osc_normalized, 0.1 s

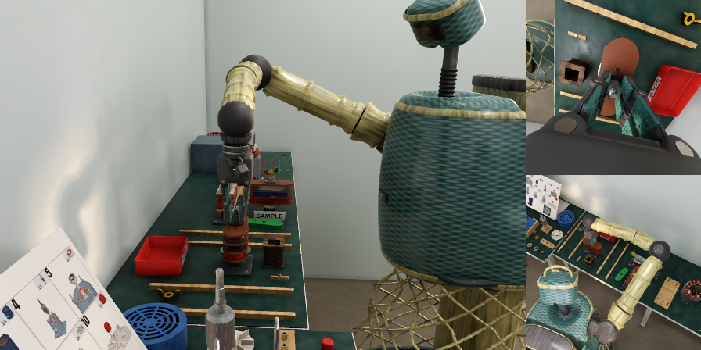R 619 119 147, 0 0 -100, 99 -15 0, 20. Base. Camera 676 1158 534, -11 -96 -27, -99 11 2

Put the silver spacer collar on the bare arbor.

[0.002, -0.001, -0.007, 0.000, 0.000, 0.000, 0.82, 0.000, 0.000, 0.000]
